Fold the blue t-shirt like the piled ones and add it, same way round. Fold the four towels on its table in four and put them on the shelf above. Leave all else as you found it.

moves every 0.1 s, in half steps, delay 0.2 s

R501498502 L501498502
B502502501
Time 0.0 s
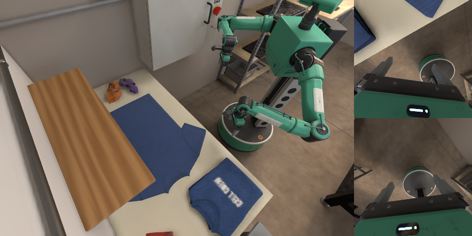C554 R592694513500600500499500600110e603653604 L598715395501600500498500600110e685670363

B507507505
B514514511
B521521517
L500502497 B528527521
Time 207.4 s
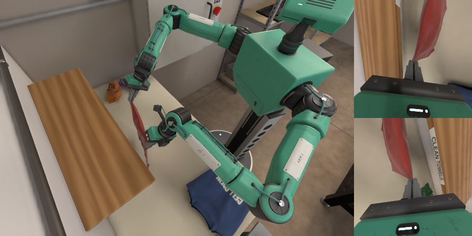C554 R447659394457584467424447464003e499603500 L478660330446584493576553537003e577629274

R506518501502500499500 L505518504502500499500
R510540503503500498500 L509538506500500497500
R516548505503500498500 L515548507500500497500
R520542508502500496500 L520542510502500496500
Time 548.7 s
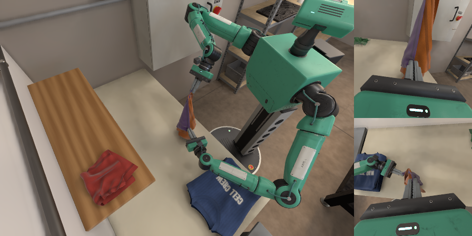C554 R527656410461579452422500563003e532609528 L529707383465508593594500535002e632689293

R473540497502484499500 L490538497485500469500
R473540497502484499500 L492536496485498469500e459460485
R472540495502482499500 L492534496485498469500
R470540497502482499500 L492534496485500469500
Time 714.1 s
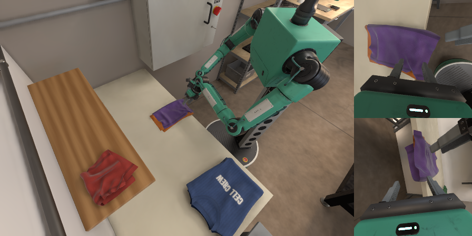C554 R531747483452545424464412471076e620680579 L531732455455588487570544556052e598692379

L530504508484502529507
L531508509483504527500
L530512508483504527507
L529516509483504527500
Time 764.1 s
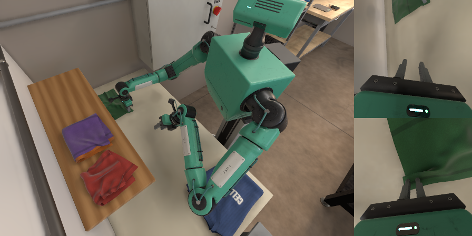C554 R425744444500600500437500578015e502694496 L484692374437577507575558532034e536673282

R561506488
R550504491
R540504494
R525506497
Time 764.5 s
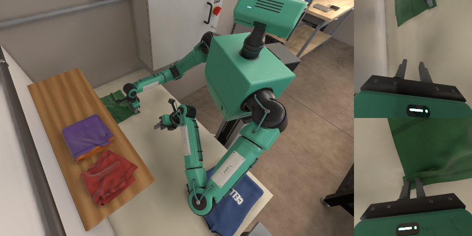C554 R436744441500600500437500578015e509697500 L484692374437577507575559532034e536673282

hold
hold
R504504499
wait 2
B499500500
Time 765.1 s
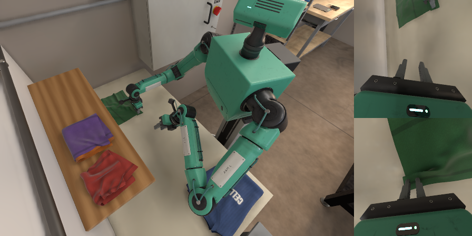C554 R439744441500600500437500578015e511697500 L484692374437577507575558532034e536673282

B493502500
B483505500
B472509500
B461512500
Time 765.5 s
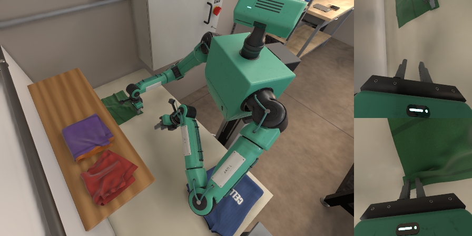C554 R440744441500600499437501578015e512697500 L486693374437577507575558532034e537673282

B453514500
B446516500
B440518500
B437519500
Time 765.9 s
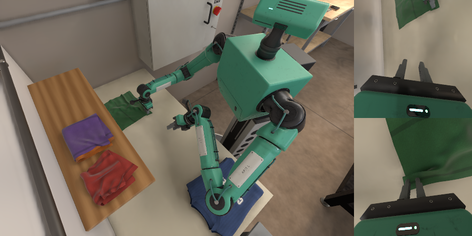C554 R463744441500600500437500578015e535697501 L508692374437577507575558532034e560673283

B435519500
B436519500
B439518499
B443517499
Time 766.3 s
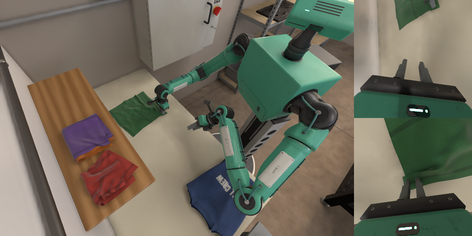C554 R492744442500600500437500578015e563697501 L537692375437577507575559532034e588673283

B449516500
B458513500
B467510500
B477507500
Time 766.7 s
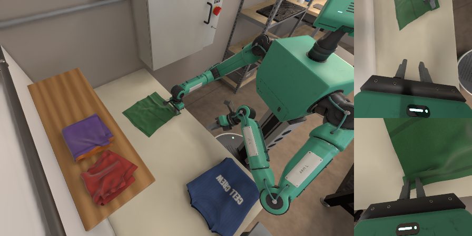C554 R515744442500600500437500578015e586697501 L560692375437577507575559531034e611673283

B488504500
hold
hold
hold
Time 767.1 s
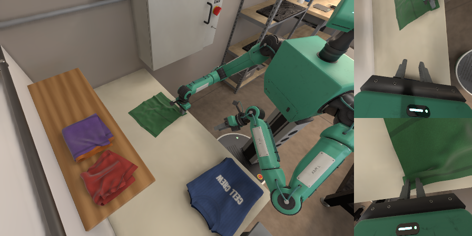C554 R521744442500600500437500578015e592697501 L566692375437577507575559532034e618673283

hold
R503496500500500500500
R503498500
R508500497
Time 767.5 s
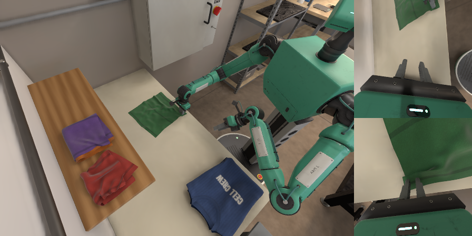C554 R521744442501600499437501578015e592697502 L566692375437577507575559532034e618673284

R517502493501502502500 L502498499
R528502487500504500500
R537502483500504500500
R545504480500506500500
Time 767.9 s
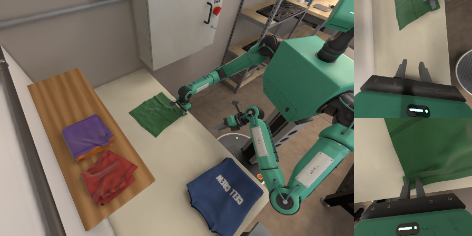C554 R523744441500600500438500578015e593697502 L566692375437577507575558531034e618673284

R551504475500508500500
R553504474502508499500
R555504473502506499500
R552504477500506500500
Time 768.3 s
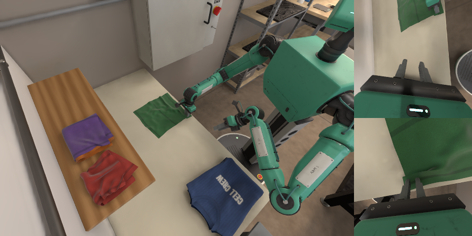C554 R532744437500600499442500581015e598700502 L566692375437577507575559531034e618673283

R551504478500506500500
R545504480502506499500
R539504482502506499500
R531504485
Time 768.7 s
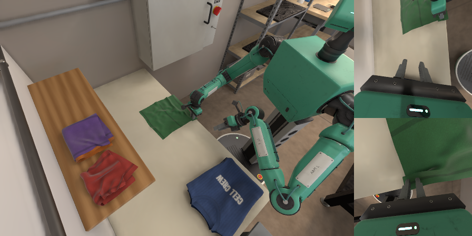C554 R543744431499600500446500584015e605703500 L566692375437577507575559531034e618673283

R525504490500502500500
R516504495
hold
hold
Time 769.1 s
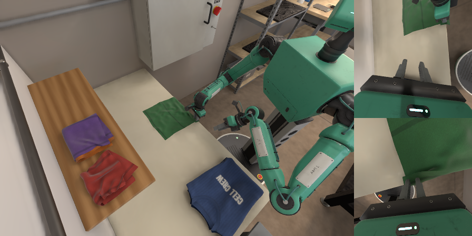C554 R547744429499600500448500585015e607704500 L566692375437577507575558532034e618673283

R503504500
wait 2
R503480500502496499500
R503462500502492499507
R500456500500480500500
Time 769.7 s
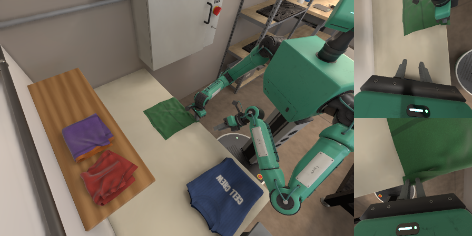C554 R547744429499600500448500585015e607704500 L566692375437577507575558531034e618673283

R498458501500470500509
R494462502500464500500
R491468501500464500505
R490474503499464498500
